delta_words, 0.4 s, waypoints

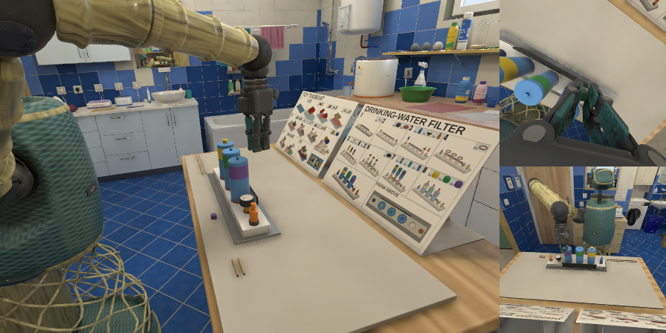R 13 224 727, 1 100 -1, 49 -1 -87, 12. Base. Camera 431, -2 37 93, 100 5 0

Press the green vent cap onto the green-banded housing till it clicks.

R left 57 up 10 away 69 tipaway 1 cw 1 close 5 B500500500
